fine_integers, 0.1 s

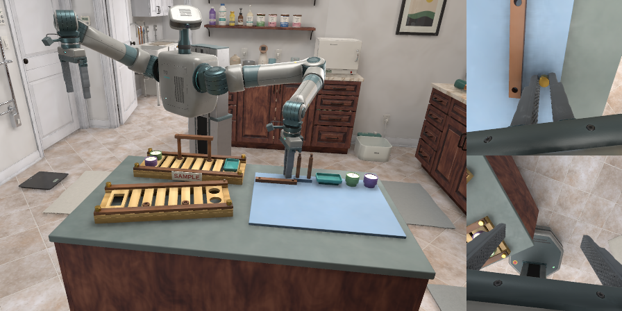R 603 2 318, 0 0 -100, 0 -100 0, 128. L 132 686 28, 0 0 -100, -65 -76 0, 17. Base. Camera 1192 1304 636, -70 -59 -40, -66 75 2
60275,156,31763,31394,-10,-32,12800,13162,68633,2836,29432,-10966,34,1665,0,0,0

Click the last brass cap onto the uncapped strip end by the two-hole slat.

60282,151,31757,31388,-8,-17,12800,15147,67604,5722,29448,-10967,41,0,0,2,-4
